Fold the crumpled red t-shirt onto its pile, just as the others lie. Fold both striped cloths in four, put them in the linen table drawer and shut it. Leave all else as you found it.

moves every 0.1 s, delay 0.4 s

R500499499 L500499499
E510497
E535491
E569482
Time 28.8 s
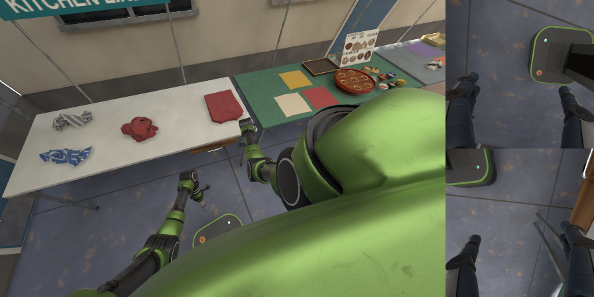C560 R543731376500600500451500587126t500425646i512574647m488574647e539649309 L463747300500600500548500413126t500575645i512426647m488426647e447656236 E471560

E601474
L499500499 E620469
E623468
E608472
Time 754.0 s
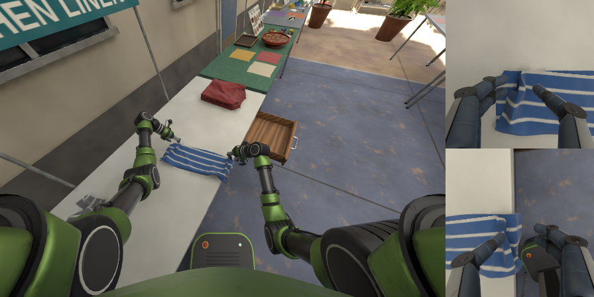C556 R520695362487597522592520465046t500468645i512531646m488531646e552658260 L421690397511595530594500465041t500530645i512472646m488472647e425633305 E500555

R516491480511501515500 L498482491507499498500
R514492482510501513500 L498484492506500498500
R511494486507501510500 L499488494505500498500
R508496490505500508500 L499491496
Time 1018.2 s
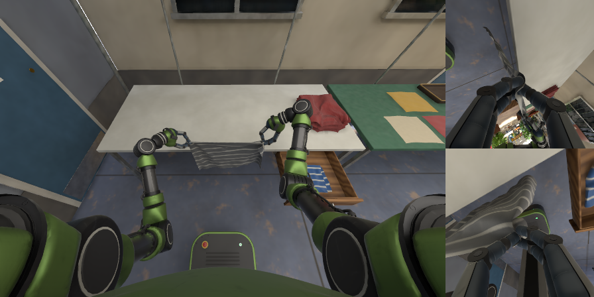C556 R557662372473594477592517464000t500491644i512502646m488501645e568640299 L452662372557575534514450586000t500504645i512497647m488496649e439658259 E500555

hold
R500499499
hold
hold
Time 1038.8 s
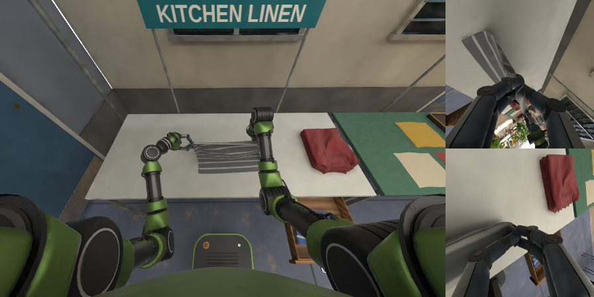C556 R557667378554583512583448481000t500491644i512502645m488501645e549647289 L456667373556571542514442580000t500503644i512498647m488497648e441659254 E500555

R501471499e500471501 L500471499e500471502
R500471499e500471501 L500470499e500471502
R500471498e500471501 L500470499e500471502
R500471498e500471501 L499470499e500471502
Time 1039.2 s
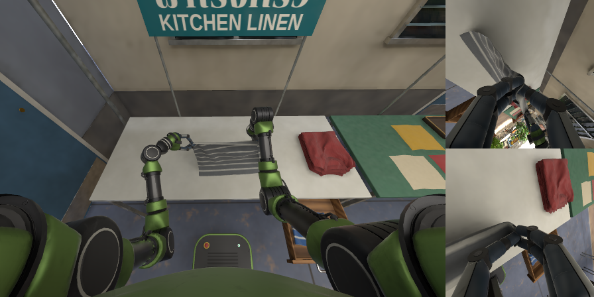C556 R557667378554583512583448480000t500491644i512502645m488501645e549647289 L456667373556571542514442580000t500503644i512498647m488497648e441659254 E500555

R501471498e500471501 L499470499e500471502
R501471499e500471501 L500471498e500471502
R501473499e500471501 L500473498e500471501
R501477499e500472499 L500477498e500471500
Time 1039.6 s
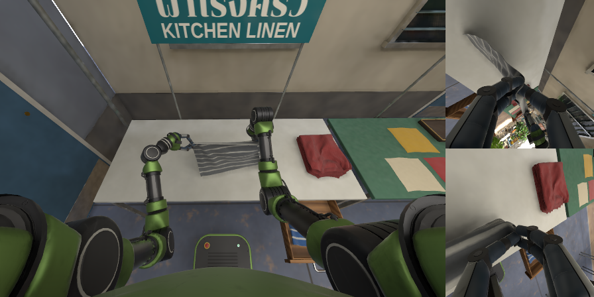C556 R557667378554583512583448480000t500491644i512502645m488501645e549647289 L456667373556571542514442580000t500503644i512498647m488497648e441659254 E500555

R501483499e500478499 L500483499e500477500
L500489499
hold
hold
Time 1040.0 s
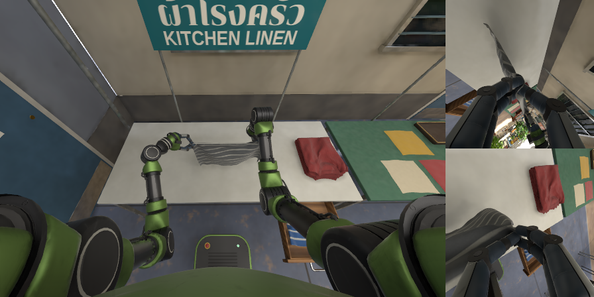C556 R557667378554583512583448481000t500491644i512502645m488501645e549647289 L456667373556571542514442580000t500503644i512498647m488497648e441659254 E500555

hold
hold
hold
hold
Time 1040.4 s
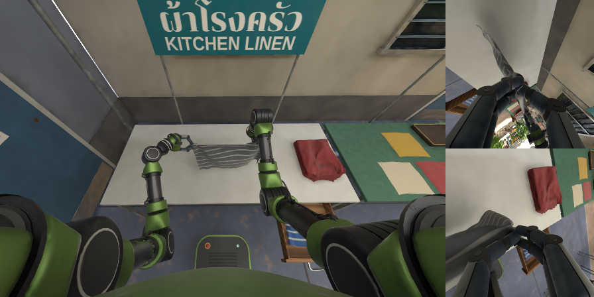C556 R557669378554583511583448481000t500491644i512502645m488501645e549647289 L456669373556571542514442580000t500503644i512498647m488497648e442659253 E500555

hold
hold
hold
hold
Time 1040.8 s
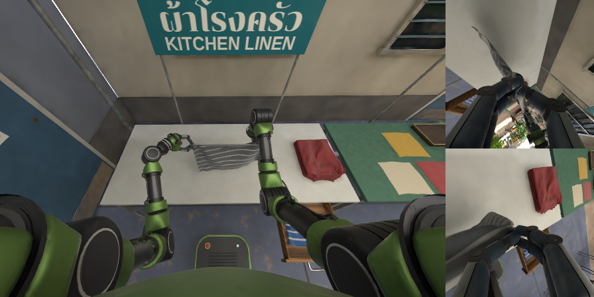C556 R557669378554583512583448481000t500491644i512502645m488501645e550647289 L456669373556571542514442580000t500503644i512498647m488497648e442659253 E500555

hold
hold
hold
hold
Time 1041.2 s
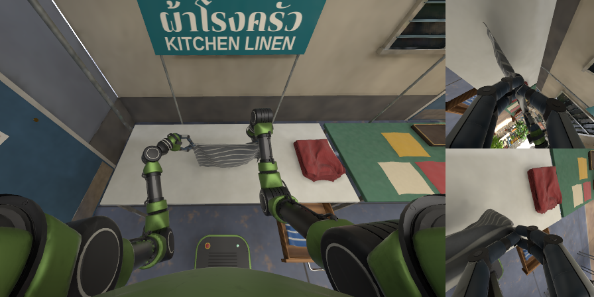C556 R557669378554583512583448481000t500491644i512502645m488501645e550647289 L456669373556571542514442580000t500503644i512498647m488497648e442659253 E500555

hold
hold
hold
hold
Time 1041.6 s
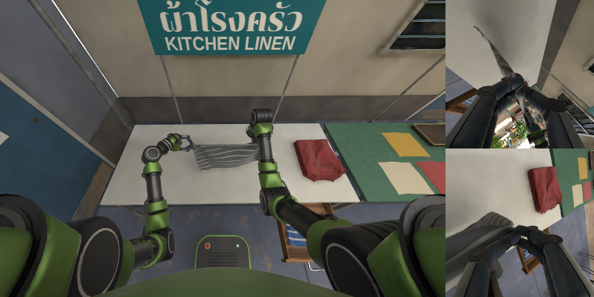C556 R557669378554583512583448481000t500491644i512502645m488501645e550647289 L456669373556571542514442580000t500503644i512498647m488497648e442659253 E500555

hold
hold
hold
hold
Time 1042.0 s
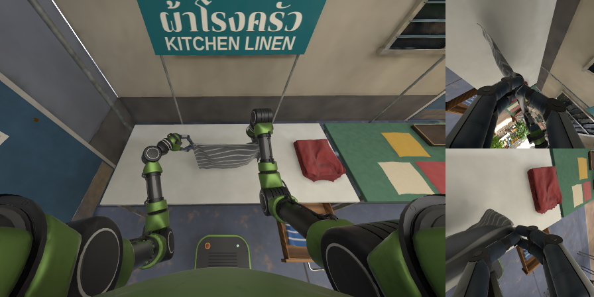C556 R557669378554583512583448481000t500491644i512502645m488501645e550647289 L456669373556571542514442580000t500503644i512498647m488497648e442659253 E500555

hold
hold
hold
hold
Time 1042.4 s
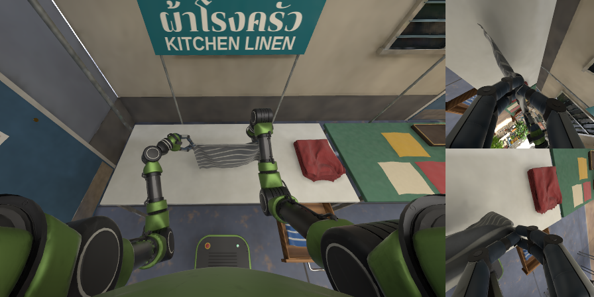C556 R557669378554583512583448481000t500491644i512502645m488501645e550647289 L456669373556571542514442580000t500503644i512498647m488497648e442659253 E500555

hold
hold
hold
hold
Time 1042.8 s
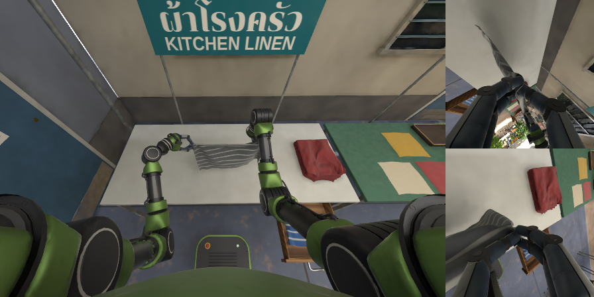C556 R557669378554583512583448481000t500491644i512502645m488501645e550647289 L456669373556571542514442580000t500503644i512498647m488497648e442659253 E500555

hold
hold
hold
hold
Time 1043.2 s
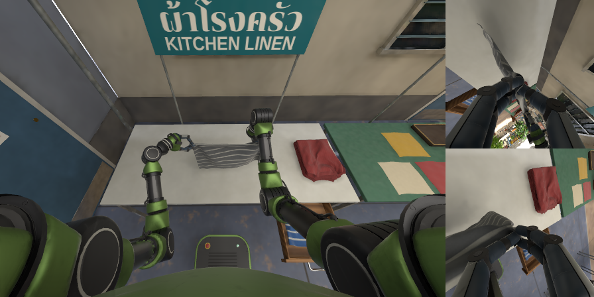C556 R557669378554583512583448481000t500491644i512502645m488501645e550647289 L456669373556571542514442580000t500503644i512498647m488497648e442659253 E500555

hold
hold
hold
hold
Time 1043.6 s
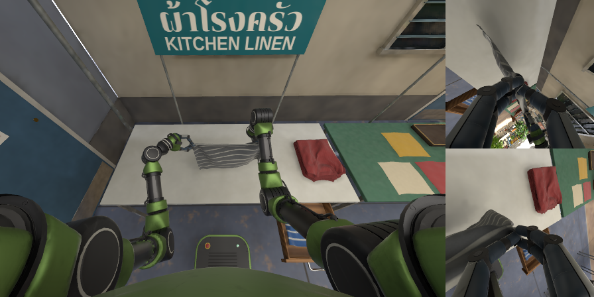C556 R557669378554583512583448481000t500491644i512502645m488501645e550647289 L456669373556571542514442580000t500503644i512498647m488497648e442659253 E500555

hold
hold
hold
hold
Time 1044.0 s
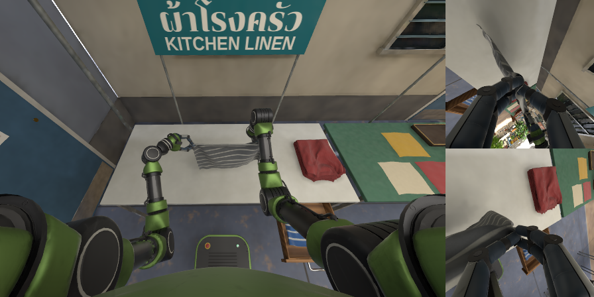C556 R557669378554583512583448481000t500491644i512502645m488501645e550647289 L456669373556571542514442580000t500503644i512498647m488497648e442659253 E500555

hold
hold
hold
hold
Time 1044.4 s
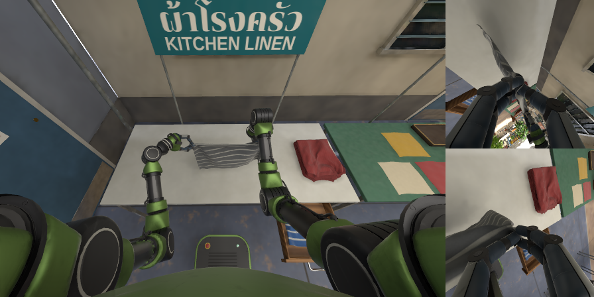C556 R557669378554583512583448481000t500491644i512502645m488501645e550647289 L456669373556571542514442580000t500503644i512498647m488497648e442659253 E500555

hold
hold
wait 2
R502499501501500500500 L501499502
R503499505503499500500 L502499506501500500500
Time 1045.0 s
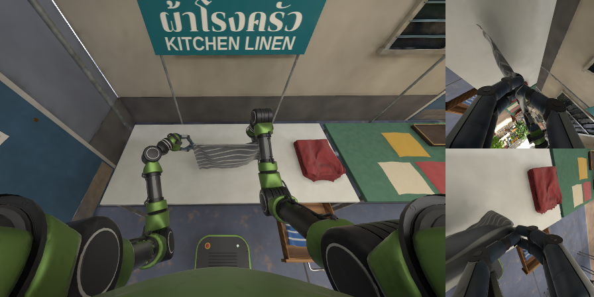C556 R557669378554583512583448481000t500491644i512502645m488501645e550647289 L456669373556571542514442580000t500503644i512498647m488497648e442659253 E500555

R506499511505498501500 L504499513502500500500
R508499517507498502500 L507500519504500500500
R511500523510497503500 L509500526505500500500
R512500527512497504500 L511500531505500500500
R514500530513496504500 L511500534505500500500
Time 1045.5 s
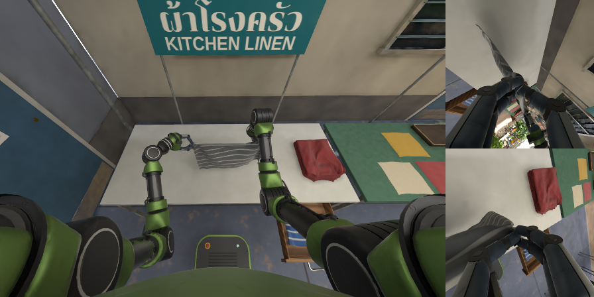C556 R557669379554583513583449480000t500491644i512502645m488501645e550647289 L456669374556571542514442580000t500503644i512498647m488497648e441659254 E500555

R514499531514496504500 L512500535506500500500
R514499531514496504500 L512500535506500500500
R514499531514496504500 L512499536506500500500
R514500531514496504500 L512499536506500500500
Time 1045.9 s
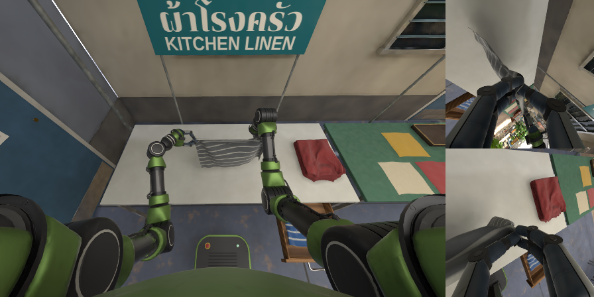C556 R560669386551583523586454478000t500491644i512502645m488501645e551647289 L459669383557569545514438577000t500503644i512497647m488497648e441658259 E500555

R515500531514497504500 L512499536506500500500
R514500531514497504500 L512500536506500500500
R514500532514496504500 L512500536507500500500
R514500532514496504500 L512500536507500500500
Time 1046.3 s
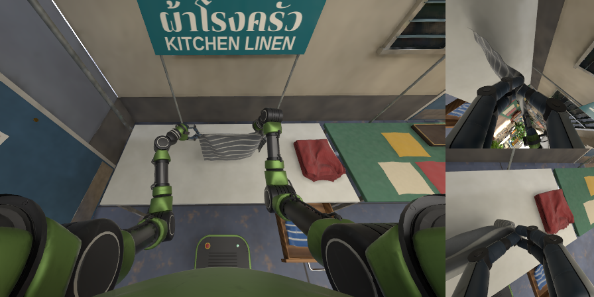C556 R564669397546581536589461475000t500491644i512502645m488501645e554647290 L463669394557566549514434573000t500503644i512497647m488497648e440656267 E500555

R514500532514496504500 L512500536506500500500
R514500532514496504500 L512499535506500500500
R514500531514496504500 L512499535506499500500
R513500528513497504500 L511500532506499500500
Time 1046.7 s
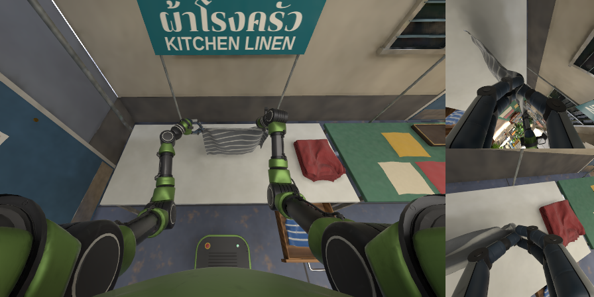C556 R568669407541577549591469473000t500492644i512502645m488501645e557646292 L467670406557563553515429569000t500503644i512497647m488497648e440653277 E500555

R512500525512497503500 L510500529505500500500
R509499519510498502500 L507499522504500500500
R507499513507498502500 L505498515503500500500
R504499507 L502498508
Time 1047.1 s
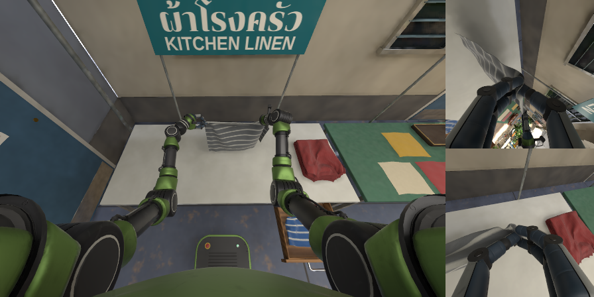C556 R572670418535571561594477473000t500492644i512502645m488501645e560644294 L471670417557559557514425564000t500503644i512497647m488497648e441649286 E500555

R502498503
Lt500473482i500523486m500526484
Lt500476485i500521488m500524486
Lt500473482i500523486m500526484
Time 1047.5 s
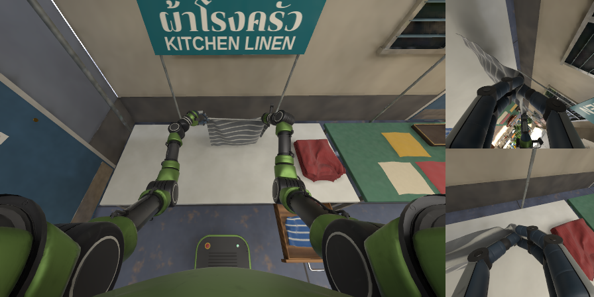C556 R575670424532566569595482474000t500492644i512502645m488501645e562643295 L473670425557557559514422561000t500503644i512497647m488497648e442644294 E500555

Lt500470479i500525484m500529482
hold
hold
hold
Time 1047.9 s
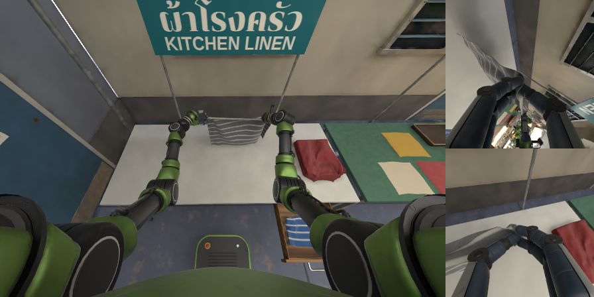C556 R575670425531565569595483474000t500492644i512502645m488501645e562642296 L473670426557557559514422561000t500503644i512497647m488497648e442643295 E500555

Re500502502 Le500501502
Re500504503 Le500505502
Re500508503 Le500509502
R500498499e500510504 Le500512502
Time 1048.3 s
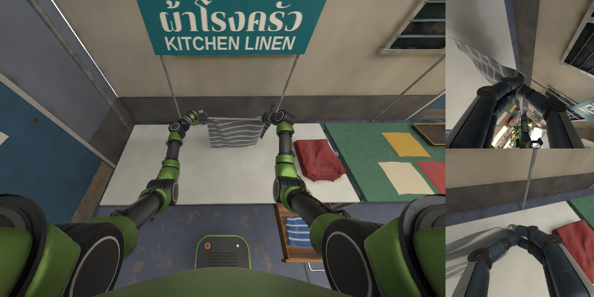C556 R575670425531565569595483474000t500492644i512502645m488501645e562642296 L473670426557557559514422561000t500503644i512497647m488497648e442643295 E500555

Re500512504 Lt500475484i500521487m500525485e500514502
Re500514505 Lt500480489i500517491m500520489e500517502
Re501517506 L500497498t500486493i500512494m500516492e500519502
Re501519506 Le500522502
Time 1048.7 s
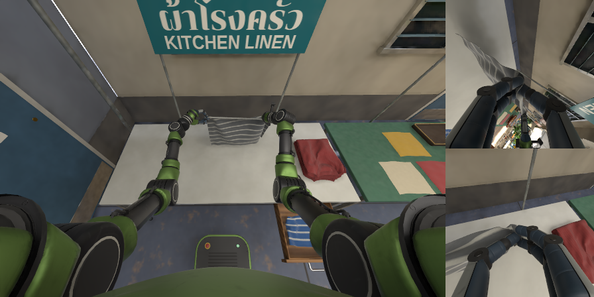C556 R575668425531565569595483474000t500492643i512502645m488501645e562641296 L473668426557557559514422561000t500503644i512497647m488497648e442643295 E500555

Re501520507 Le500523503
Re501521508 Le500524504
R500498499e501521508 Le500525505
R500498499e501522509 Le500525505
